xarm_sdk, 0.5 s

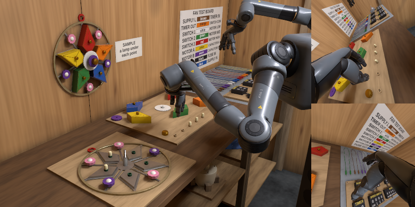R 604 53 283, 0 0 -100, 100 0 0, 96, tips 17 -13 122, 29 106 123, 6 107 125, -18 107 121. L 288 453 108, 9 -5 -99, -86 50 -10, 24, tips 16 -27 124, 25 -67 125, 6 -67 125, -13 -40 67. Base. Camera -774 894 586, 89 -28 -36, -30 -95 0
right.set_servo_cartesian([604.3, 53.5, 283.3, 180.0, 0.0, 90.0])
right.set_gripper_position(850)
right.move_thumb(16.8, -12.7, 121.9)
right.move_index(29.1, 106.0, 123.5)
right.move_middle(5.6, 107.0, 124.6)
right.move_ring(-18.0, 106.8, 121.1)
left.set_servo_cartesian([288.1, 452.5, 108.2, -174.1, 0.4, -119.9])
left.set_gripper_position(211)
left.move_thumb(16.4, -26.6, 123.8)
left.move_index(25.3, -66.7, 124.9)
left.move_middle(5.6, -67.2, 124.9)
left.move_ring(-13.1, -40.2, 66.6)
base.move(0.0, 0.0, 0.0)

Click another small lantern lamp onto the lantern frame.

right.set_servo_cartesian([604.3, 53.4, 283.2, 180.0, 0.0, 90.0])
left.set_servo_cartesian([321.6, 384.6, 79.5, -173.7, 0.2, -131.6])
left.set_gripper_position(214)
left.move_thumb(16.5, -26.4, 123.9)
left.move_index(25.3, -66.9, 124.9)
left.move_middle(5.6, -67.3, 125.0)
left.move_ring(-13.1, -40.2, 66.7)
base.move(0.0, 0.1, 0.0)
